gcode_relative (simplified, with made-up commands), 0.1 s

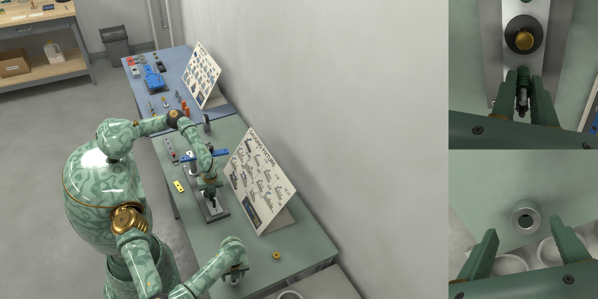R 381 -465 73, 0 -1 -100, 98 -18 1, 62. L 439 -85 87, 0 0 -100, 98 -18 0, 17. Base. Camera 182 -898 1252, 26 65 -71, 92 -39 -2

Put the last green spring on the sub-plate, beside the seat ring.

T2 G91 G1 X0.4 Y0.0 Z-2.9 A0.0 B0.0 C0.0 S0.8
